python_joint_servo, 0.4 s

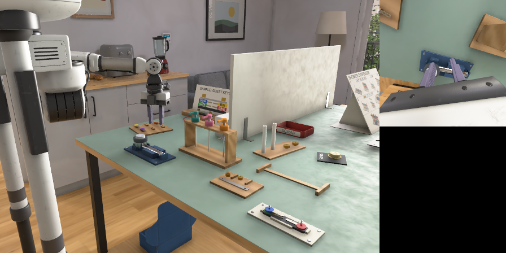R joints -77 102 89 116 78 86 -67, 654 140 967, -1 -1 -100, 49 -87 0, 36. Torso joints 658. Base. Camera -53 -832 1317, 65 70 -30, 73 -68 -1
arm.servo_j([-1.351, 1.774, 1.557, 2.019, 1.367, 1.496, -1.172])
arm.gripper.move(0.036)
torso.move(0.658)
base.move(0.000, 0.000, 0.000)

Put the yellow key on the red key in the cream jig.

arm.servo_j([-1.401, 1.766, 1.614, 1.738, 1.372, 1.502, -1.187])
